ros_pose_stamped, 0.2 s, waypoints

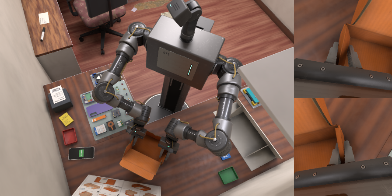R 522 -68 31, 60 1 -80, 1 -100 0, 9. L 513 134 35, 55 0 -83, 3 -100 2, 25. Base. Camera 835 136 1352, -42 -18 -89, -44 90 3
right_pose: {position: {x: 0.5216, y: -0.0685, z: 0.0311}, orientation: {x: -0.949, y: -0.005, z: -0.316, w: 0.002}}
right_gripper: {position: 0.0092}
left_pose: {position: {x: 0.5132, y: 0.1339, z: 0.0350}, orientation: {x: 0.957, y: 0.018, z: 0.289, w: 0.007}}
left_gripper: {position: 0.0250}
base: {forward: 0.0000, left: 0.0000, turn_left: 0.000}

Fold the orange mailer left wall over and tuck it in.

right_pose: {position: {x: 0.5219, y: -0.0678, z: 0.0275}, orientation: {x: -0.945, y: -0.011, z: -0.326, w: 0.004}}
right_gripper: {position: 0.0000}
left_pose: {position: {x: 0.5200, y: 0.1376, z: 0.0359}, orientation: {x: 0.944, y: 0.018, z: 0.329, w: -0.006}}
left_gripper: {position: 0.0245}
